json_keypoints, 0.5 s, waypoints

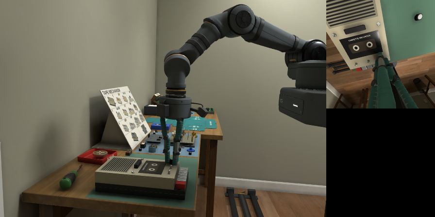R 483 21 78, 1 0 -100, 49 -87 0, 18. Base. Camera 399 845 350, 14 -98 -13, -99 -15 3
{"arm": {"points": [481.6, 21.3, 198.2, 473.2, 37.8, 78.1, 491.8, 4.6, 78.3]}, "base": [0.0, 0.0, 0.000]}

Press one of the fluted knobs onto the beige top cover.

{"arm": {"points": [481.7, 21.0, 200.2, 469.7, 43.9, 80.1, 495.2, -1.6, 80.2]}, "base": [0.0, 0.1, 0.000]}
